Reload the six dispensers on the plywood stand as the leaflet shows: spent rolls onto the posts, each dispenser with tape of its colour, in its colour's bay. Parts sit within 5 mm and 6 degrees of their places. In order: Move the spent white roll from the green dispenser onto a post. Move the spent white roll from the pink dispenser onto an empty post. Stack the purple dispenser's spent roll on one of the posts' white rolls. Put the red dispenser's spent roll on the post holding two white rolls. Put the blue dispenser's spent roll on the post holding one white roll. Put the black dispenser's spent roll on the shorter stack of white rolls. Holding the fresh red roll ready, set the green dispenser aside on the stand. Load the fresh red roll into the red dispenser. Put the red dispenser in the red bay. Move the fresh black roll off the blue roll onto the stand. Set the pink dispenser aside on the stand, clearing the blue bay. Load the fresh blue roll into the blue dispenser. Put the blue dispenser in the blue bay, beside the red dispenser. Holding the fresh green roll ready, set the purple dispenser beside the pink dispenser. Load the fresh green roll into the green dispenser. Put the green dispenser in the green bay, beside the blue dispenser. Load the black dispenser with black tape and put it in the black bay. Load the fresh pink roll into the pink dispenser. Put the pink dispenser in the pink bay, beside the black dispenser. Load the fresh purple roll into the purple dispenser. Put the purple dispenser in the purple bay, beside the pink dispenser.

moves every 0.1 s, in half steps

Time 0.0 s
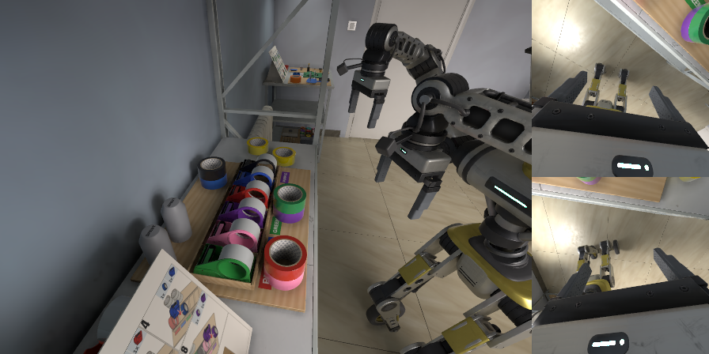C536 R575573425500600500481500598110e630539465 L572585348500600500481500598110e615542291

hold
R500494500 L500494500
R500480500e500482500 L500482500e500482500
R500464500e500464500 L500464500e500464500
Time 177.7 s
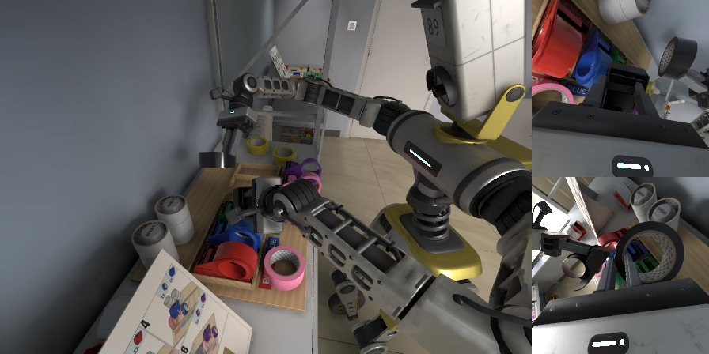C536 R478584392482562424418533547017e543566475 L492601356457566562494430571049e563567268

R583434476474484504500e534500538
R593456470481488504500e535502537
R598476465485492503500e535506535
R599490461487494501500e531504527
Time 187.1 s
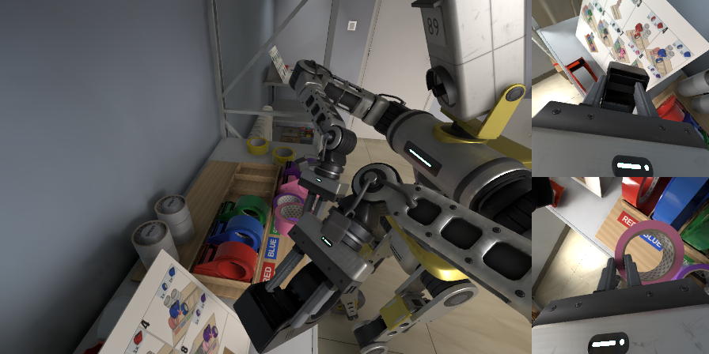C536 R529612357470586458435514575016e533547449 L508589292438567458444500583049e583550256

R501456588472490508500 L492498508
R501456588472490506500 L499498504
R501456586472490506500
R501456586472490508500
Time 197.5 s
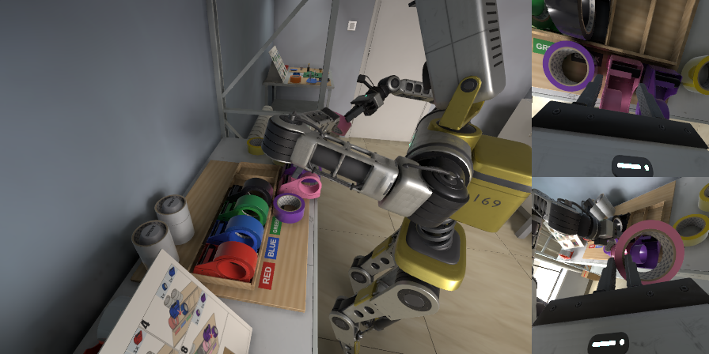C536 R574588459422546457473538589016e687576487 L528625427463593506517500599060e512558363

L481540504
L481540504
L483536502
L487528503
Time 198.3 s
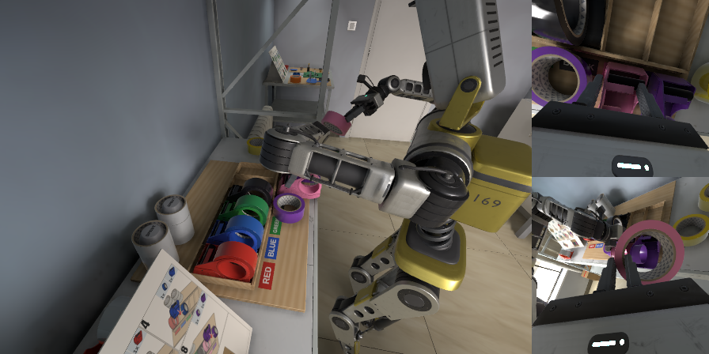C536 R574588459422546457473538589016e687576487 L523635428463593507518500598060e511564363

L502500500500500500470
hold
L500500500
hold
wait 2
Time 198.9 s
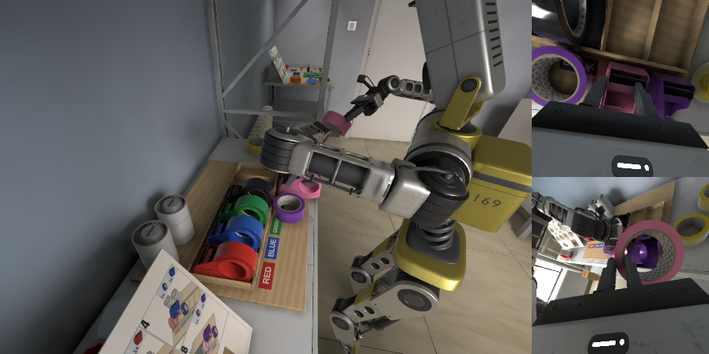C536 R574588459422546457473538589016e687576487 L523635428463593507517500598049e511564363

L500482500
L500462500e503474497
L496444501502500498500e501468488
R498498498 L491434504509504498500e496468472
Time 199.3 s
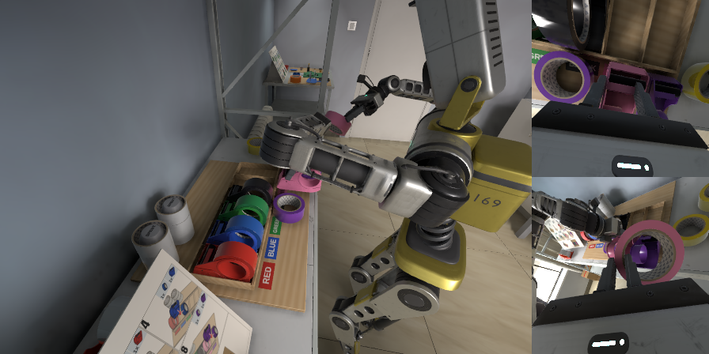C536 R574588459422546457473538589016e687576487 L523628428464593508518499598049e511560361

R488496489500496500500 L480432508518508494500e489478450
R474492480500492500500 L469436509527512490500e485488431
R454484467500488500500 L467450511531512489500
R438478457500484500500 L468462513533514489500
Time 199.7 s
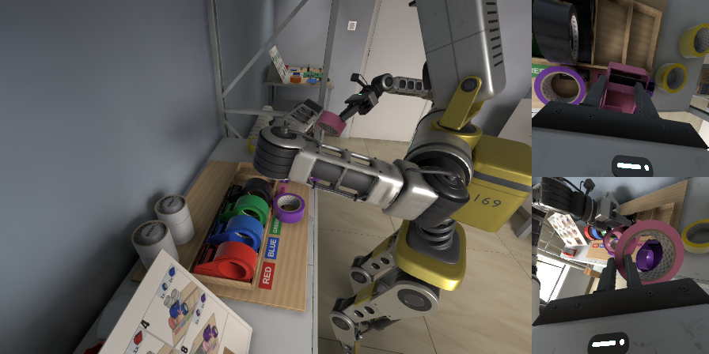C536 R566585453426546451466538586016e679572493 L516613430472591531526476594049e508557348

R429476449500482500500 L470470514533514489500
R426476446500482502500 L473472512533514489500
R426474445500480502500 L475474511534514487500
R426474446502480502500e388460514 L475474511534514487500
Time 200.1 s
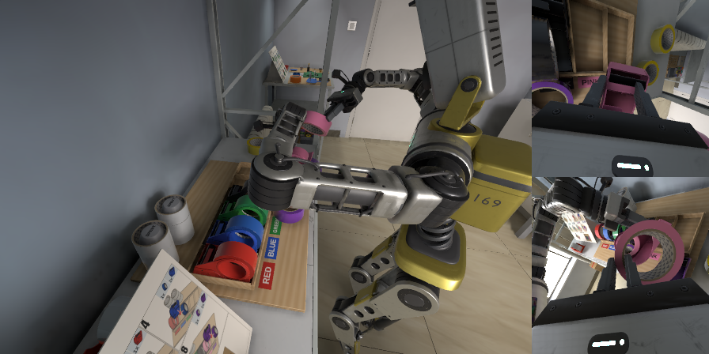C536 R550580441435546440454538580016e655563501 L510607433485582556532451581049e506563333

R429476449500482502500e397464503 L475474511533514489500
R438478455500484500500 L477476509531514489500
R456484470500490500500 L482480506526510492500
R473490482500494502500 L487486505520508494500
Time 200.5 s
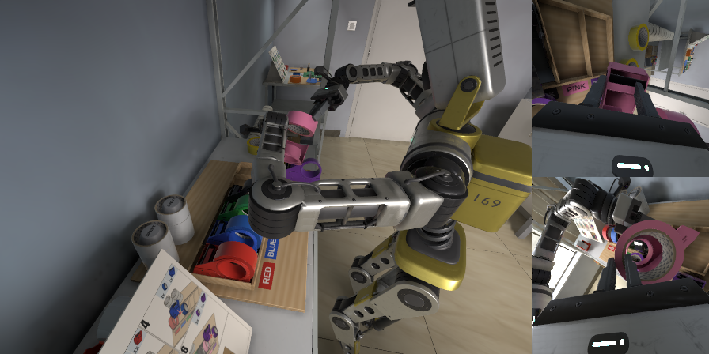C536 R537576432441546434446538575016e635557501 L505602435496568573534432565049e506569324

R488494491 L493492505511506496500
R494496499 L495494503505502497500
L500498500502500498500
R500498500
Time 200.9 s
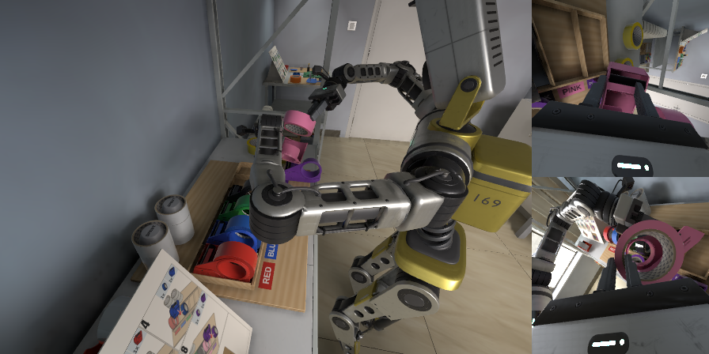C536 R536576432442546433445538574016e633557501 L505601435499565576535429562049e507571322

R500498498500498500500
L500500500
hold
R500502500
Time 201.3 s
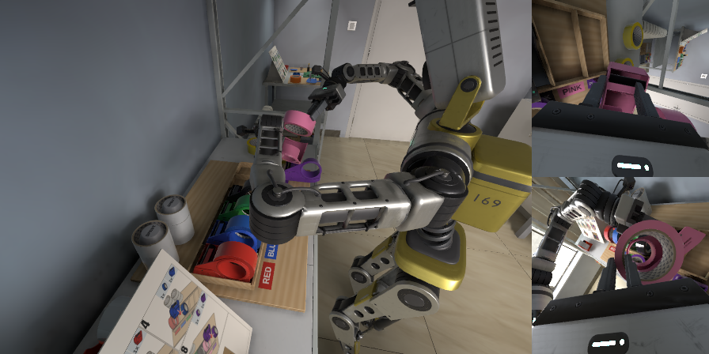C536 R536575431442546432444538574016e632557500 L505601435499565576535429562049e507571322

R496510491500502500500
R490522479
R486534472500502500500
R482540471
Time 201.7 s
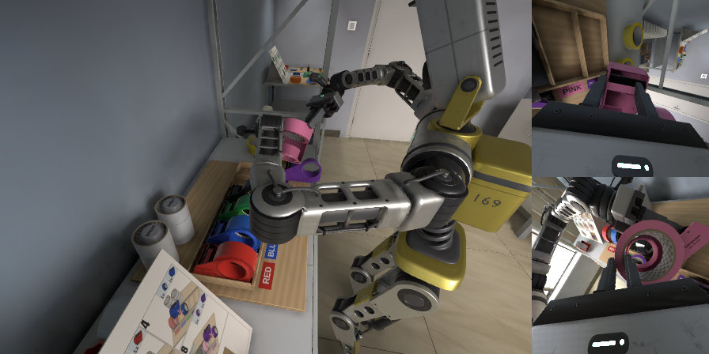C536 R534581427442546433445538574016e629557500 L505601435499565576535429562049e507571322

R484534478
R487528485
R490520488
R494514488e489492495
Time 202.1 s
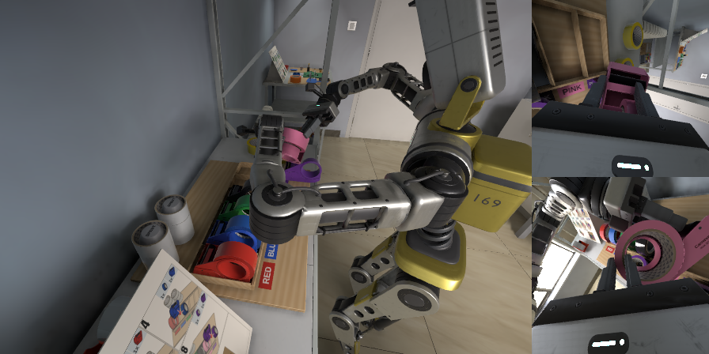C536 R531587423442546433446539574016e624558499 L505601435499565576535429562049e507571322

R495514487
R493514486
R491516484500500500500
R490518481
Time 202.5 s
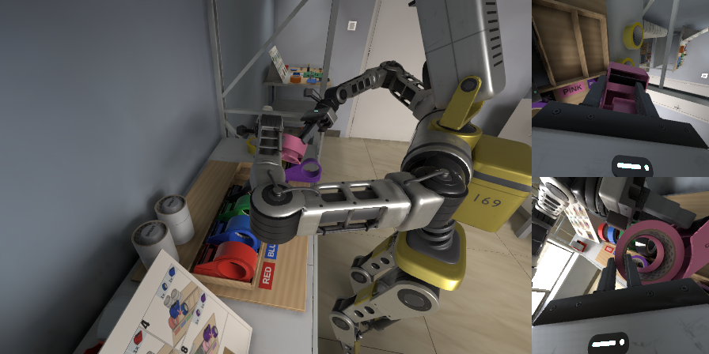C536 R529591420442547434446538575016e621557498 L504601435499566576535429562049e507571322

R490520481
R491516484
R496508491
R499504494
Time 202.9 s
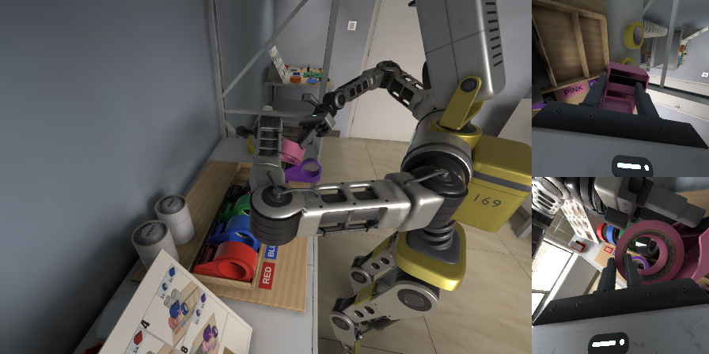C536 R528594418441547434446539575016e617556497 L504602435499565576536430561049e507571322

hold
hold
R500500500500500500500
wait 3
R500500500
hold
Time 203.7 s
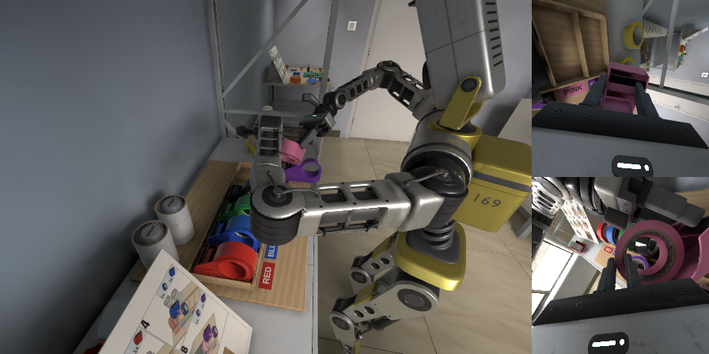C536 R528593418441547434446539575016e618556497 L504602435499565576536429561049e507571322

hold
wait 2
R500500498500500500517
hold
R500502500
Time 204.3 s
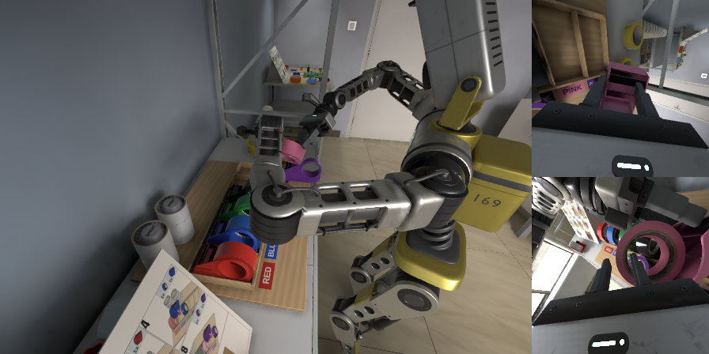C536 R528593418441547434446539575033e617556497 L505602435499565576535429562049e507571322

hold
hold
hold
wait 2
R503494503 L496496499498498502500
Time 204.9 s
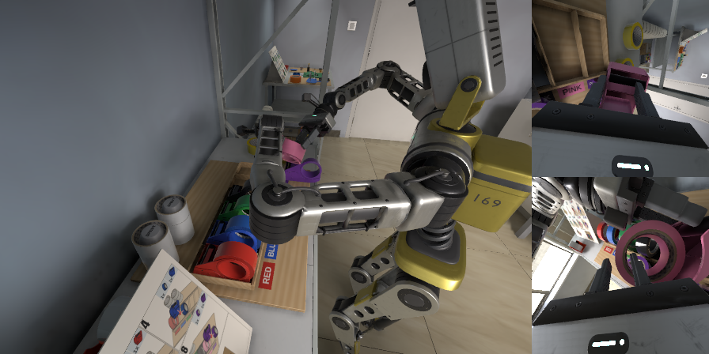C536 R528594418441547434446539575033e617556497 L505601435499565576535429562049e507571322

R508484510500498500500 L488490499495494505500
R513482513504498499500 L480486498490490510500
R520490511510498494500 L472484498484488517500
R524514493518496492500 L468484497481486520500
